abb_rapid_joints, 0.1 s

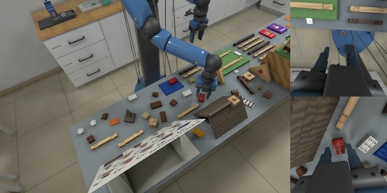R joints -35 25 55 0 -80 79, 484 65 42, 0 0 -100, -69 -72 0, 44. L joints -2 -46 139 0 -94 2, 165 213 151, 0 0 -100, 0 -100 0, 50. Torso joints 747. Base. Camera 864 -356 750, -58 15 -80, 39 92 -11
T_ROB_R: MoveAbsJ [-34.9,24.7,55.4,-0.2,-80.1,78.5], vmax, fine, tool0;
T_ROB_R: g_MoveTo 43.9;
T_ROB_L: MoveAbsJ [-1.6,-45.7,139.3,0.1,-93.6,1.7], vmax, fine, tool0;
T_ROB_L: g_MoveTo 49.6;
Set_torso [747.0];
Set_base [0.0,0.0,0.0];

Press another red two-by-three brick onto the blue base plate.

T_ROB_R: MoveAbsJ [-34.7,25.5,52.0,0.5,-77.6,78.6], vmax, fine, tool0;
T_ROB_L: MoveAbsJ [-1.5,-45.7,139.3,0.1,-93.7,1.6], vmax, fine, tool0;
Set_base [0.0,0.2,0.0];
